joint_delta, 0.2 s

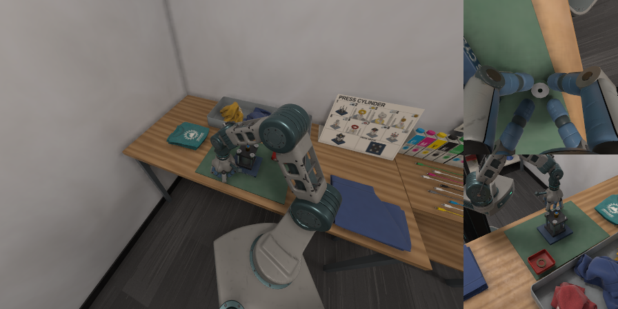R joints 55 -94 31 105 0 44 -44, 462 108 39, 0 0 -100, 12 99 0, 31, tips 0 -25 157, 25 0 158, 0 25 157, -25 0 157. Torso joints 585. Base. Camera 16 149 733, 64 -12 -76, -18 -98 0

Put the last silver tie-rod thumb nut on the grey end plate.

R526475524481500493499501i500500500m500500500r500500500 T501 B500500500
